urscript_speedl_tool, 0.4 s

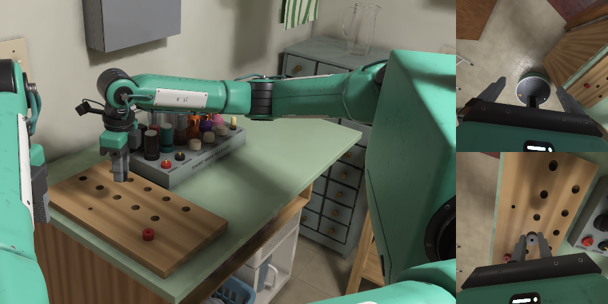R -211 565 889, -1 100 1, 17 0 99, 25. L -250 408 460, 0 100 0, 14 0 99, 110. Base. Camera 1572, 3 49 87, 100 -6 0

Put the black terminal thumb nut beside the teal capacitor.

speedl(in_tool([-0.067, 0.150, -0.030, 0.02, -0.01, -0.68]), a=5) # right
rq_move(255) # right
speedl(in_tool([0.000, 0.000, 0.000, 0.00, 0.00, 0.00]), a=5) # left
rq_move(0) # left
set_base([0.000, 0.000, 0.000])
